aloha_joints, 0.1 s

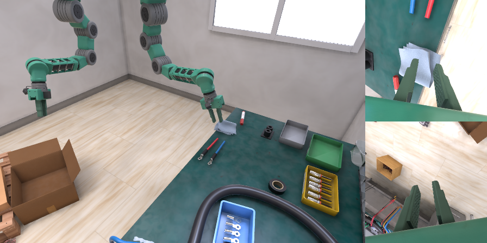R joints 13 -44 52 96 157 97 45, 416 -300 834, 42 2 -91, -91 -5 -42, 24. L joints 39 -18 49 72 143 95 -100, 391 598 816, 22 35 -91, -47 -78 -41, 30. Torso joints 282. Base. Camera 1291 404 1439, -82 1 -57, -1 100 3
[0.686, -0.322, 0.851, 1.264, 2.501, 1.666, -1.739, 0.29, 0.219, -0.764, 0.910, 1.683, 2.744, 1.691, 0.785, 0.23, 0.282, 0.000, 0.000, 0.000]

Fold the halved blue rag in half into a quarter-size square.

[0.670, -0.248, 0.840, 1.189, 2.448, 1.739, -1.645, 0.24, 0.219, -0.764, 0.910, 1.684, 2.744, 1.691, 0.785, 0.23, 0.282, 0.000, 0.000, 0.000]
